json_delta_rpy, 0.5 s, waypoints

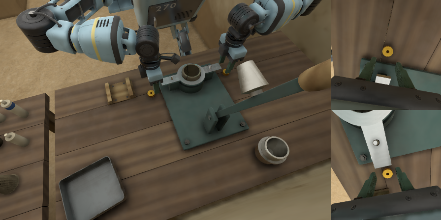R 438 -205 46, 2 1 -100, 100 0 2, 48. L 436 103 48, -1 0 -100, 100 0 -1, 48. Base. Camera 854 -270 602, -47 11 -88, 30 95 -4

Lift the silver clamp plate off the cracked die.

{"right": {"position": {"x": 0.1, "y": 40.1, "z": 15.7}, "rotation": {"roll": 0.0, "pitch": 0.1, "yaw": 0.1}}, "left": {"position": {"x": 0.7, "y": -40.0, "z": 15.8}, "rotation": {"roll": 0.1, "pitch": 0.0, "yaw": 0.2}}, "base": {"forward": -0.1, "left": 0.1, "turn_left": 0.0}}
